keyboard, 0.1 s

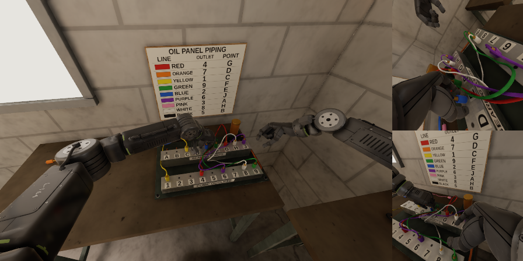R 249 392 371, -61 75 -24, -24 11 96, 17, tips 12 19 104, 13 60 105, 6 37 62, -8 34 55, -18 33 50. L 44 485 433, -11 96 26, -94 -1 -35, 18, tips 14 -18 104, 13 -60 105, 5 -37 63, -8 -34 54, -18 -33 49. Base. Head 0 42. Camera 570, 0 67 74, 100 0 0

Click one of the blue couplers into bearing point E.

R> a2 w1 L> r1 thumb -1 -1 0
